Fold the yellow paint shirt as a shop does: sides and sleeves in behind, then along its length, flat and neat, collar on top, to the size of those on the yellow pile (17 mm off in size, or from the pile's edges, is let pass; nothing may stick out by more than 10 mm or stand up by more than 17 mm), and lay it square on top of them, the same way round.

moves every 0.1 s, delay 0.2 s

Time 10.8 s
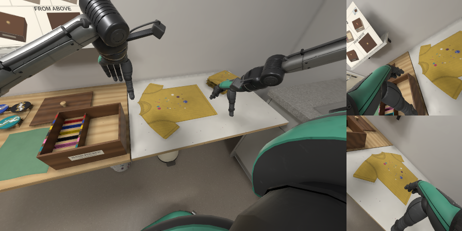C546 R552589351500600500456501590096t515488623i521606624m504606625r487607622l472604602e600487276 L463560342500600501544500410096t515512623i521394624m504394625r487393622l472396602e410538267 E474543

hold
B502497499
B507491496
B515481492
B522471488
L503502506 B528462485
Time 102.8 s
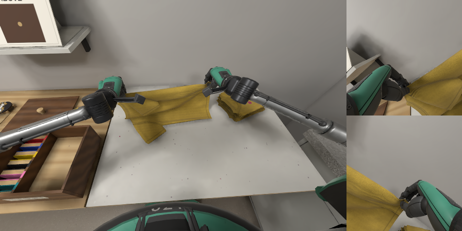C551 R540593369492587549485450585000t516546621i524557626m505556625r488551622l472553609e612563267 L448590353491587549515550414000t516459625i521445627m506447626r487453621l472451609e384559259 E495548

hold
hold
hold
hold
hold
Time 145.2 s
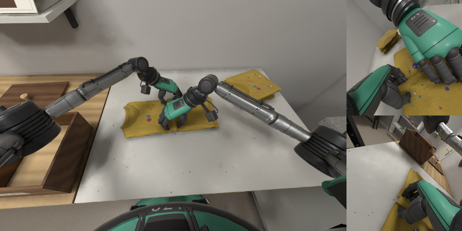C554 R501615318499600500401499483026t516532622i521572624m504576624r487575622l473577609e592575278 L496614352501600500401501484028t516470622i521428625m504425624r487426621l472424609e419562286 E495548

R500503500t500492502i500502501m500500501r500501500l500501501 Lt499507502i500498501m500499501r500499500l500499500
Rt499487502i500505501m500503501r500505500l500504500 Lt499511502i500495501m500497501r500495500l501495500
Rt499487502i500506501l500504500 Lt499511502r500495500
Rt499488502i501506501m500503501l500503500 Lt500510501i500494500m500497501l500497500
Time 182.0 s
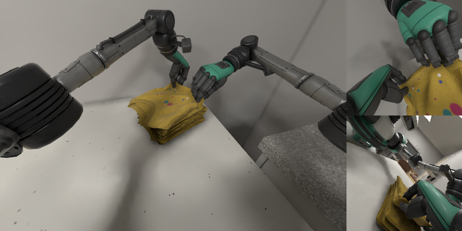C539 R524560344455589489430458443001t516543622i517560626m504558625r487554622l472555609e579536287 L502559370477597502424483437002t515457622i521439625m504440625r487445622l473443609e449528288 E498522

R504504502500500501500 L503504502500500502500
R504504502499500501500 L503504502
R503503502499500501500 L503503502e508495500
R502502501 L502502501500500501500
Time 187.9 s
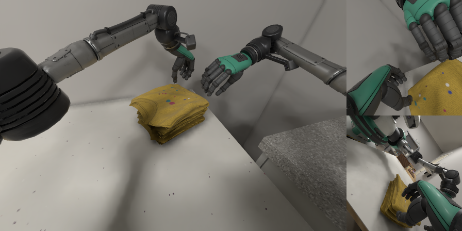C539 R534554344457590502423464447040t515519624i521575625m504574625r488575622l472577609e592533281 L506552373487598515423499437040t515481624i521426625m504426625r487425622l472423609e442523287 E498522

R498497485501503499500 L487498489
R499499487501503500500 L488499490500500499500
R499499488500502500500 L489499491500500499500
L493499495
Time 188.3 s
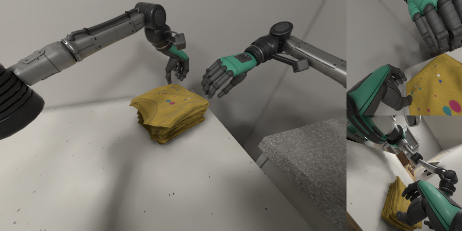C539 R533553338458591505420466451040t515519624i521575625m504574625r488575622l472577609e599534276 L501552369489598514422500437040t515481624i521426625m504426625r487425622l472423609e432524287 E498522

R499499497500500500500
hold
hold
hold
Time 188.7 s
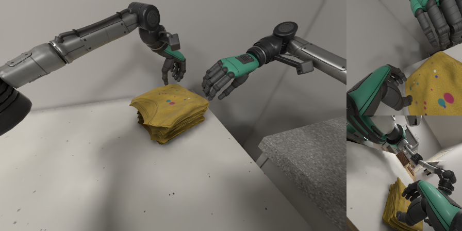C539 R533553337459591506419466452040t515519624i521575625m504574625r488575622l472577609e601534274 L499552367489598514422501437040t515481624i521426625m504426625r487425622l472423609e430525286 E498522

hold
hold
R500500500 L500498500
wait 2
L500500499
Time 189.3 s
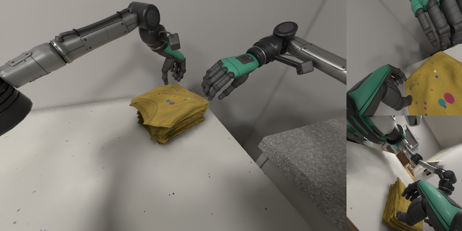C539 R533553337458591506419466452040t515519624i521575625m504574625r488575622l472577609e601534275 L499551368489598514422501437040t515481624i521426625m504426625r487425622l472423609e430525286 E498522

hold
R500496499 L500496499
R500488498501500500500e494508501 L500487499e506501499
R500478498e486510502 L501476498501500500500e512500497
R501471498e480505502 L501469498e516494494
R500471498e478498502 L500470498501500500500e517490494
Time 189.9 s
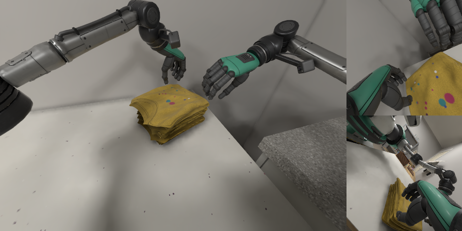C539 R533552337458591506419466451040t515519624i521575625m504574625r488575622l472577609e598539276 L499550368489598514422501437040t515481624i521426625m504426625r487425622l472423609e432527287 E498522

R500477499e481493501 L499477500e515488493
R500481501e483489499 L499481501e514486493
R500482501e482487499 L500482502e514484492
R499482501e480487499 L500482501e516484492
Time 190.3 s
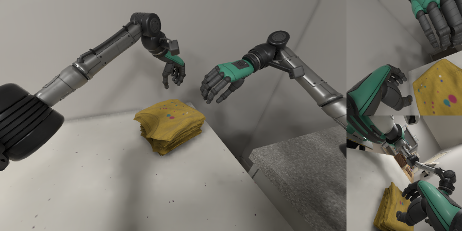C535 R533553343458591506419466451040t515519624i521575625m504574625r488575622l472577609e590549283 L499551374490598515422501437040t515481624i521426625m504426625r487425622l472423609e438534290 E498522

R499487500e480488498 L500487501e516486492
R500496501499500500500e482495499 L500496501499500500500e514494494
Re489501500 L500502501e508500497
hold
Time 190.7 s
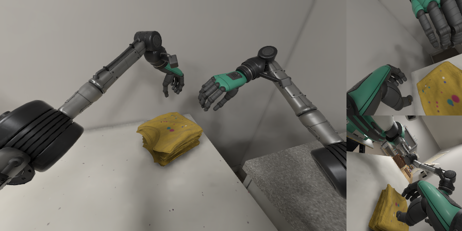C532 R533559349458591506419466451040t515519624i521575625m504574625r488575622l472577609e582556288 L499557380490598515422501437040t515481624i521426625m504426625r487425622l472423609e444540293 E498522

hold
hold
hold
Re506495499
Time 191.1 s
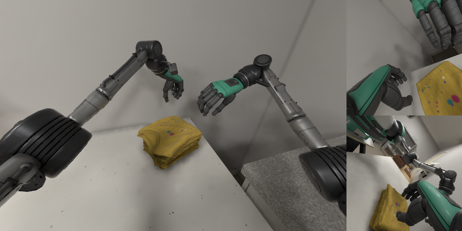C532 R533561350458591505420466452040t515519624i521575625m504574625r488575622l472577609e581557288 L499559380489599514422500437040t515481624i521426625m504426625r487425622l472423609e445542293 E498522

Re513489497 L500499500
Re516485496
R500499500e516483496
Re514483496
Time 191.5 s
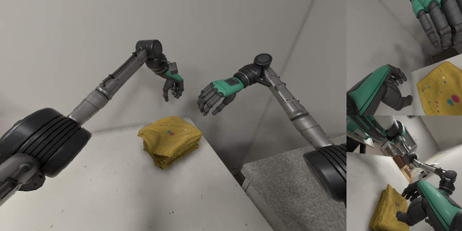C532 R533560350458591505419466452040t515519624i521575625m504574625r488575622l472577609e585554287 L499559380489598514422501437040t515481624i521426625m504426625r487425622l472423609e445542293 E498522

Re513482496
Re511481496
Re510481496
Re508481497
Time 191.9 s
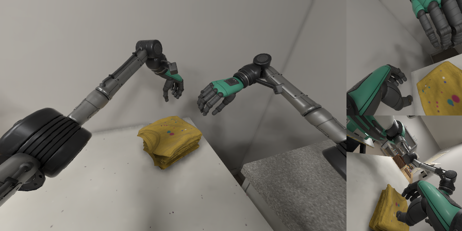C532 R533560350458591505419466451040t515519624i521575625m504574625r488575622l472577609e590547286 L499559380490598514422501437040t515481624i521426625m504426625r487425622l472423609e445542293 E498522

Re507481497
Re506480496
Re504480497
Re503480496
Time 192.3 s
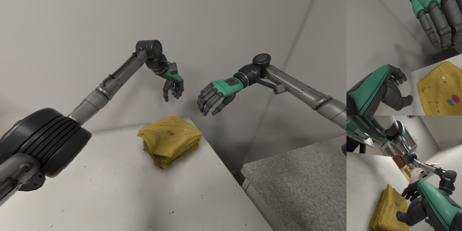C532 R533560350458591505419466452040t515519624i521575625m504574625r488575622l472577609e593539285 L499559380490598514422501437040t515481624i521426625m504426625r487425622l472423609e445542293 E498522

hold
Re501492498
hold
hold
